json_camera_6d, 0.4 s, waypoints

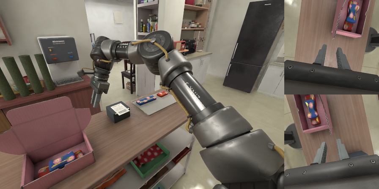R -230 43 613, -30 92 24, -59 -38 72, 28. L -552 155 410, 32 70 64, 59 38 -72, 28. Base. Head -38 28. Camera 1394, 0 -88 -47
{"right": {"position": [-0.230, 0.043, 0.613], "rotation": [-0.750, -0.077, -0.657, -0.588, -0.378, 0.715], "gripper": 0.028}, "left": {"position": [-0.552, 0.155, 0.410], "rotation": [0.743, -0.602, 0.291, 0.587, 0.379, -0.715], "gripper": 0.028}, "base": [0.000, 0.000, 0.000], "head": [-0.663, 0.488]}

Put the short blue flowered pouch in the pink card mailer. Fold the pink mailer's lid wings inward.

{"right": {"position": [-0.234, 0.049, 0.612], "rotation": [-0.751, -0.075, -0.656, -0.586, -0.381, 0.715], "gripper": 0.028}, "left": {"position": [-0.547, 0.159, 0.414], "rotation": [0.744, -0.602, 0.291, 0.587, 0.379, -0.715], "gripper": 0.028}, "base": [0.000, 0.000, 0.000], "head": [-0.662, 0.488]}
